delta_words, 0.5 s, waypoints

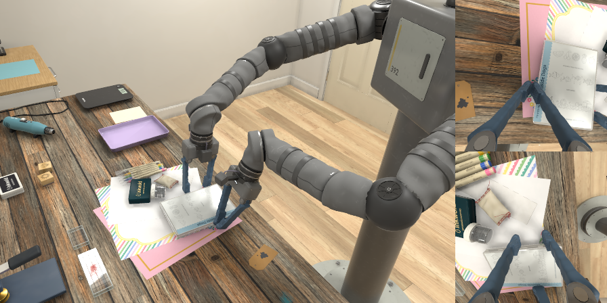R -81 716 857, -10 99 -6, 87 12 48, 50. L -5 720 708, -40 90 -16, -49 -6 87, 0. Camera 1496, 1 56 83, 100 -2 0

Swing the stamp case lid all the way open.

R right 13 up 5 near 19 tipnear 5 ccw 1 tipleft 5 close 1 L left 5 down 4 away 18 tipaway 2
